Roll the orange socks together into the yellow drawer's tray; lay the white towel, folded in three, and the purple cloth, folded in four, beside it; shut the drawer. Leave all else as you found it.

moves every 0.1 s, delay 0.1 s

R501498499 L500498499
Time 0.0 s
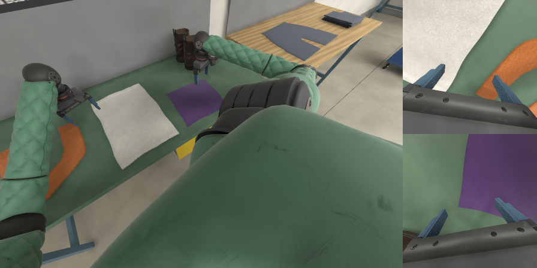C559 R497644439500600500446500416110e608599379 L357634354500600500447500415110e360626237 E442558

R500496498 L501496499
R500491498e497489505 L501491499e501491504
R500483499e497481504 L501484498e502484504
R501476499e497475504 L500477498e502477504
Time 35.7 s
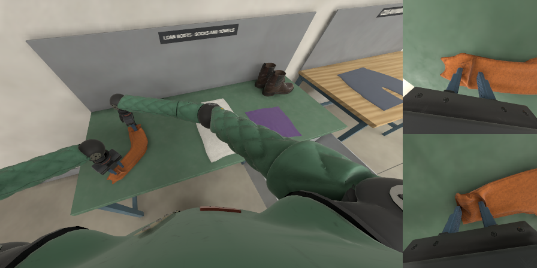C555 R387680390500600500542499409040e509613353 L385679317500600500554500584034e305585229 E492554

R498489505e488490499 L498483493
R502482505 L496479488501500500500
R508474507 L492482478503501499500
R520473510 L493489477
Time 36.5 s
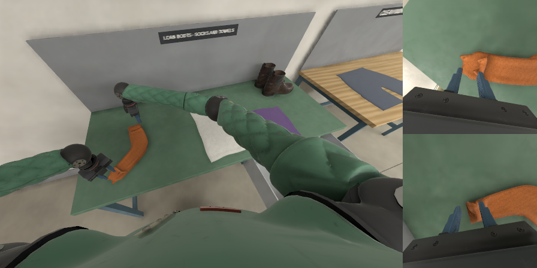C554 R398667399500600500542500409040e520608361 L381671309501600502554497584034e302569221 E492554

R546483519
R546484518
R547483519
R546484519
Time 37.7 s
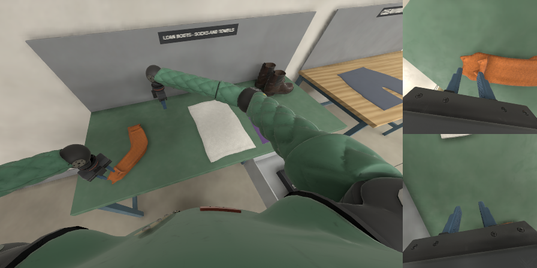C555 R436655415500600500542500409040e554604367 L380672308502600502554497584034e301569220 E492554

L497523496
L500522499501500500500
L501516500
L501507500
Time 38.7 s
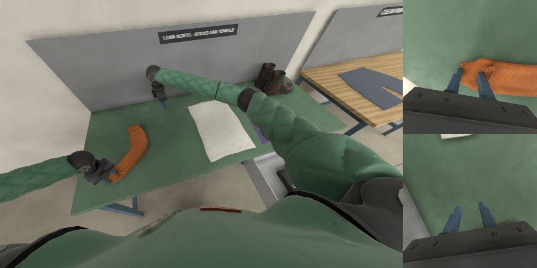C555 R436655415500600500542500409040e554604367 L379682308503600504554496584034e302573221 E492554

L501500499500500500490
L501500499500500500490
L501500499500500500490
L501500499500500500490
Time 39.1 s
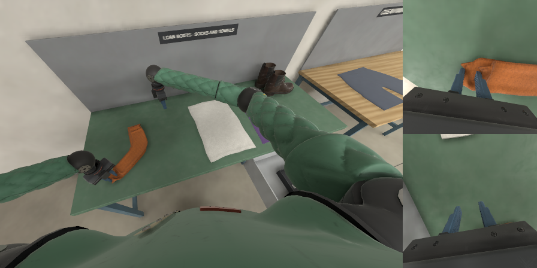C555 R436655415500600500542500409040e554604367 L379682308503600504554496584025e302573221 E492554

L501500499500500500493
L501500498500500500493
hold
hold
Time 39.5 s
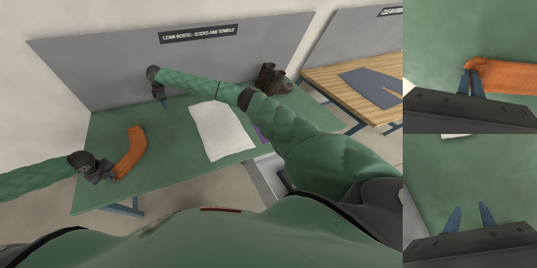C555 R436655415500600500542500409040e554604367 L379682308503600504554495584007e302573221 E492554

hold
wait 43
L502493501499500501500
L504481504498500502500
L507474508495500503495
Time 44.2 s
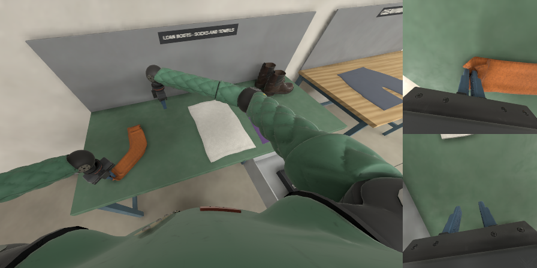C555 R436655415500600500542500409040e554604367 L379680308503600503554496584006e302573221 E492554

L509475511491500506500
L511481514486500509500
L512488518482500512500
L513494520479500514500e522564560
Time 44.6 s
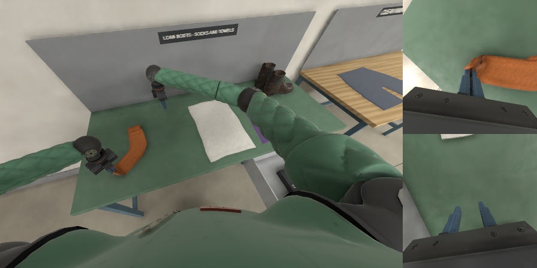C555 R436655415500600500541500409040e554604368 L383672314493599489554513583003e303582228 E492554

L514498520478500514500e526557565
L514502519480500513500e526544562
L514506517483500511500e525533557
L512508514486500510500e520515553
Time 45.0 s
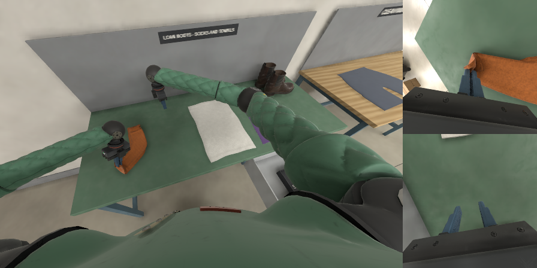C555 R436655415500600500541500409040e554604367 L388672321476589461548546575003e313604251 E492554

L510508513488500508500e515497553
L508506512490500507500e511485550
L507504509493500505500e509486540
Le506492523
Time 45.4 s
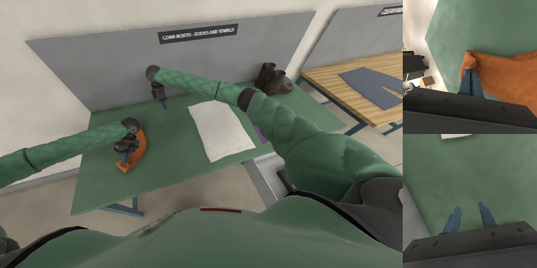C555 R436655415500600500542500409040e554604367 L391676327466578447542563565003e319604271 E492554

L501499500499500500500
L500499498
hold
hold
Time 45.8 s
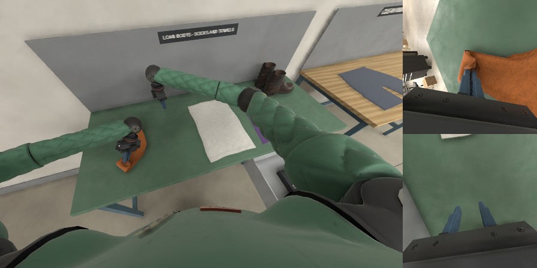C555 R436655414500600500542500409040e554604367 L392676327466577446542564564003e319601276 E492554

hold
L502498500
L502498500
hold
hold
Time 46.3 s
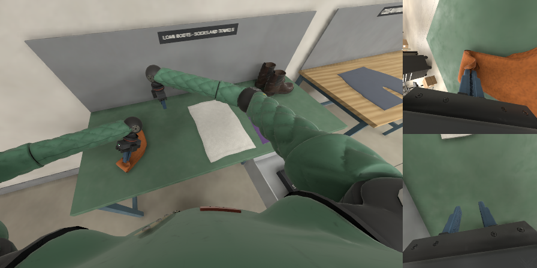C555 R436655414500600500541500409040e554604367 L392676327466577446542564564003e320602276 E492554

L501499499500500501540
hold
L501499499500500500500
hold
L501498499
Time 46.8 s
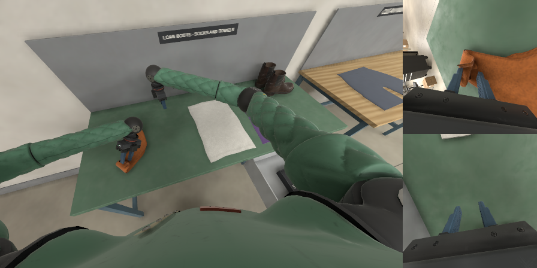C555 R436655415500600500542500409040e554604367 L392676327465577446542564564043e320602276 E492554

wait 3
L501498500
L505490507e504497512
L510481513502500499500e504489519
L508477509509500495500e493474507
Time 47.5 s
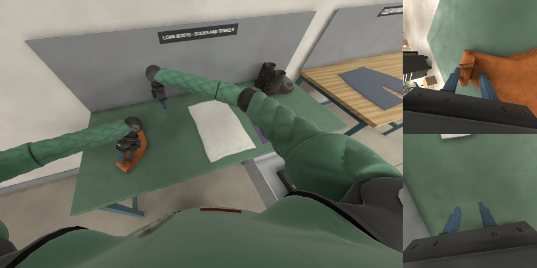C555 R436655415500600500542500409040e554604367 L393675329465577446542564564043e320601278 E492554

L502478499517500490500e480466482
L494483488523500485500e471467452
L490490482527500482500e469469432
L486500477529500482500
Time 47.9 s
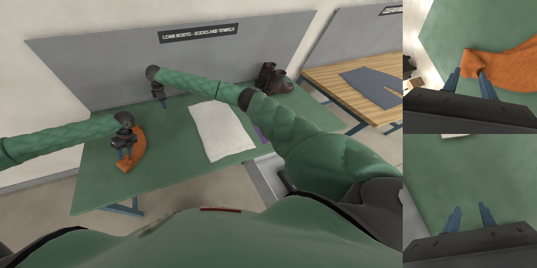C555 R436655414500600500541500409040e553604366 L393667329476590463549544575043e312588269 E492554

L486508476528499482500
L486511476528500482500
L486511477528500482500
L490507482521500487500
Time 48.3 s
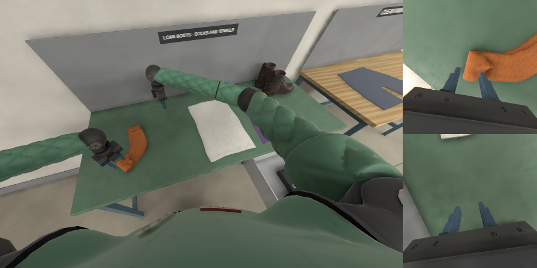C555 R436655415500600500542500409040e554604367 L388669321502600502554497584043e302573236 E492554

L495503490
L500500498
hold
hold
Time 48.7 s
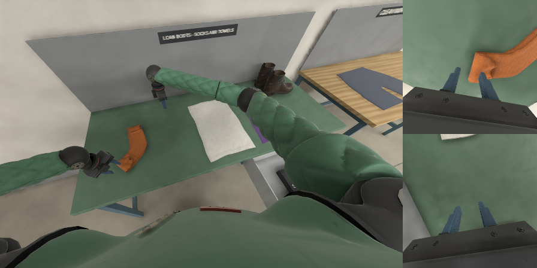C554 R436655416500600500541500409040e554604368 L385671317513597520553476582043e301564222 E492554

hold
L501498497
L501498497
hold
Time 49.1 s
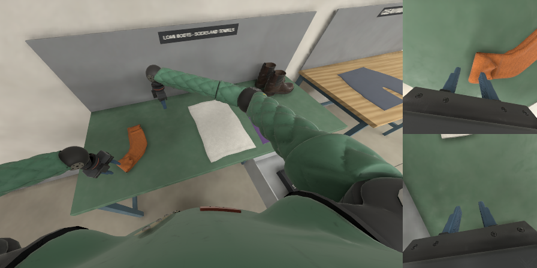C555 R436655415500600500542500409040e554604367 L385672316513597520553476582043e301564221 E492554

hold
hold
hold
L507505508505501497500
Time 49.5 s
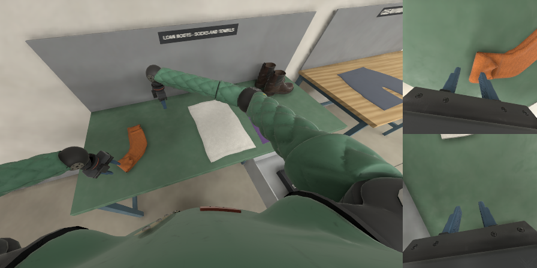C555 R436655415500600500542500409040e554604367 L385672316513597520553476582043e301564221 E492554

L512513516509501495500
L511518514507501496500
L506517508503501498500
L503511503501500499500
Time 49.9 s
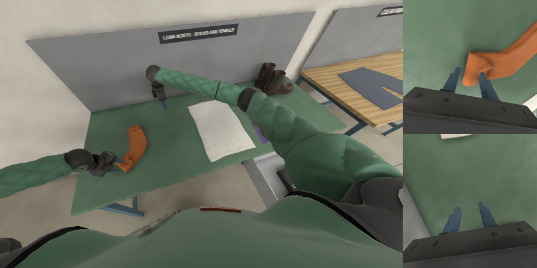C555 R436655415500600500542500409040e554604367 L388676321518594528552467579043e301567224 E492554

hold
hold
hold
hold
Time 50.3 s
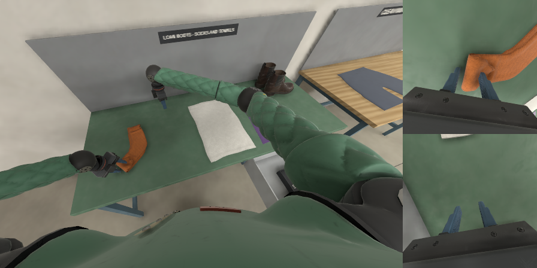C555 R436655415500600500542500409040e554604367 L388680322519594528552466578043e301569225 E492554

hold
L501499500
L501499501
hold
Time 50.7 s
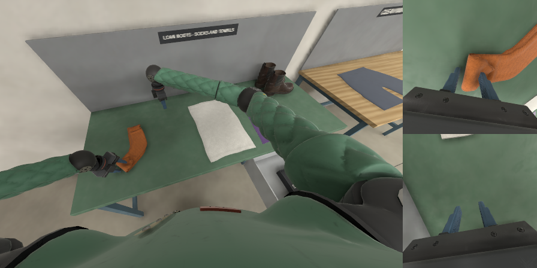C555 R436655415500600500542500409040e554604367 L388680322519594528552466578043e301569225 E492554

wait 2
L501498499500500500460
L501499499500500500460
L501499499500500500460
L501499499500500500463
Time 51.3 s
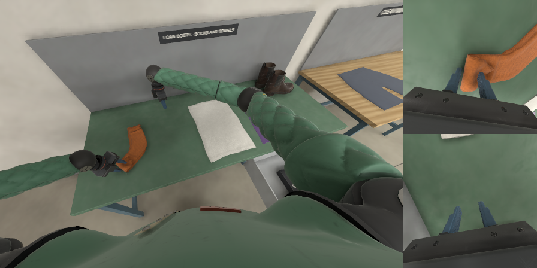C555 R436655415500600500541500409040e554604367 L388680323519594528552466578027e301569226 E492554

hold
hold
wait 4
L502493501496500503500
L504482505487498508500
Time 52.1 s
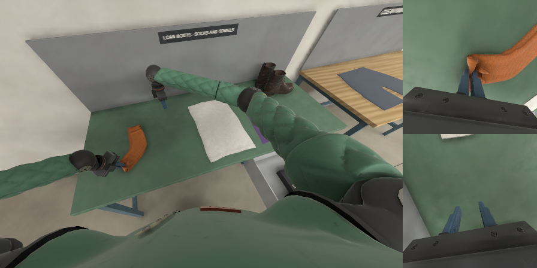C555 R436655415500600500542500409040e554604367 L388679323519594528552466578006e301569226 E492554

L506475510480497513500
L508476514476496514500e508527558
L510481517474495515500e515531573
L512486520472494516500
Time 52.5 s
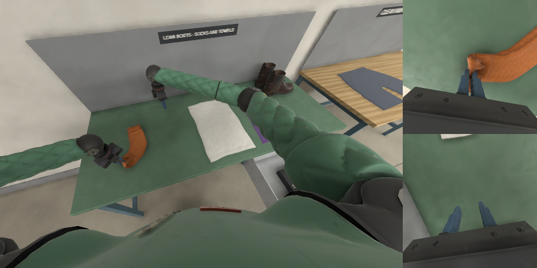C555 R436655415500600500541500409040e554604368 L390672326505600506551493585006e303576239 E492554

L513491521472494516500
L513496521473495514500
L512501520475496513500
L512506519477497511500e532516565
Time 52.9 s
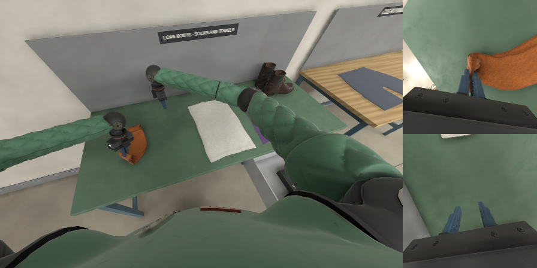C555 R436655415500600500541500409040e554604367 L394669334485594468542535584006e312588269 E492554

L512509519479497510500e533503566
L511510519480497510500e534495565
L509507515485498508500e529496550
L505502507492499504500e517497528
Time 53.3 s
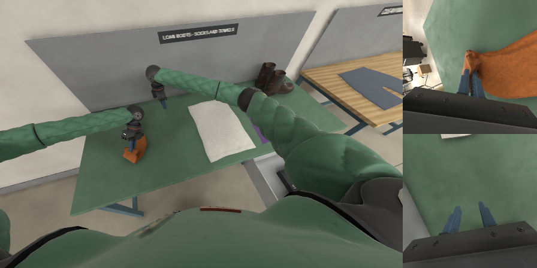C555 R436655414500600500542500409040e554604367 L398673342475576440531565570006e324590293 E492554

hold
L500498498
hold
hold
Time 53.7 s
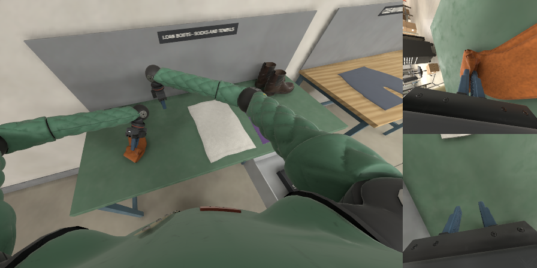C555 R436655414500600500541500409040e554604366 L399674344473571435528571565006e328589299 E492554

hold
L501499499500500500540
L501498499500500500540
L501498499500500500540
